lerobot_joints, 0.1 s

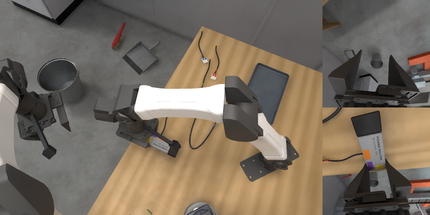R joints 55 41 67 73 91 14, 280 32 41, 0 -2 -100, -66 75 -2, 45. L joints 0 21 82 74 88 -1, 395 293 110, 6 -3 -100, 3 100 -3, 75. Camera 89 84 729, 37 -17 -91, -42 -91 0
{"right_j1.pos": 55.3, "right_j2.pos": 41.1, "right_j3.pos": 67.0, "right_j4.pos": 72.7, "right_j5.pos": 90.9, "right_j6.pos": 14.3, "right_grip.pos": 60, "left_j1.pos": 0.4, "left_j2.pos": 20.5, "left_j3.pos": 82.3, "left_j4.pos": 73.8, "left_j5.pos": 88.3, "left_j6.pos": -1.0, "left_grip.pos": 100}

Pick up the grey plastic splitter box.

{"right_j1.pos": 54.0, "right_j2.pos": 50.4, "right_j3.pos": 51.9, "right_j4.pos": 77.5, "right_j5.pos": 90.8, "right_j6.pos": 21.8, "right_grip.pos": 46, "left_j1.pos": 0.4, "left_j2.pos": 20.5, "left_j3.pos": 82.3, "left_j4.pos": 73.8, "left_j5.pos": 88.3, "left_j6.pos": -1.0, "left_grip.pos": 100}
